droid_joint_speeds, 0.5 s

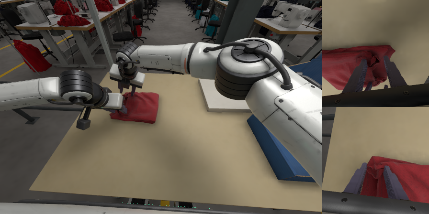R joints 98 -17 -109 48 -81 54 71, 584 200 870, 34 31 -89, -1 -94 -34, 44. L joints 83 57 -88 128 -121 81 -107, 468 211 859, 45 0 -89, 1 100 0, 44. Torso joints 292. Base. Head 3 49. Camera 148 4 1258, 66 3 -75, 5 -100 0

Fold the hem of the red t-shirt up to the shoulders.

[-0.03, 0.02, 0.03, 0.01, 0.00, -0.09, 0.01, 0.65, 0.00, 0.05, 0.00, 0.00, 0.00, 0.00, -0.06, 0.66, 0.000, 0.000, 0.000, 0.000, 0.00, 0.00]
